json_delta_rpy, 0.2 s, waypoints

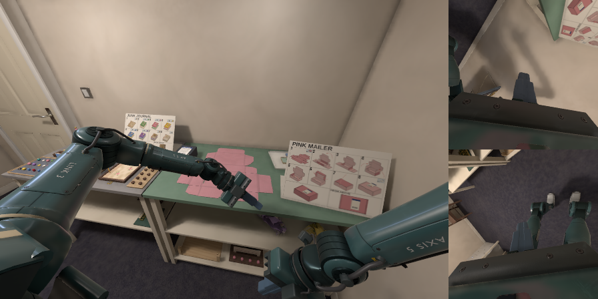R 286 -3 138, -12 48 -87, 4 -87 -49, 0. L 480 53 187, 4 -85 -53, 63 -39 67, 0. Base. Head 21 30. Camera 113 33 607, 81 32 -50, 37 -93 0

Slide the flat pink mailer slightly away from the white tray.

{"right": {"position": {"x": 3.9, "y": -7.1, "z": -6.2}, "rotation": {"roll": -2.0, "pitch": -1.8, "yaw": 0.3}}, "left": {"position": {"x": -4.8, "y": -2.3, "z": -6.4}, "rotation": {"roll": 2.4, "pitch": -0.4, "yaw": -2.0}}}
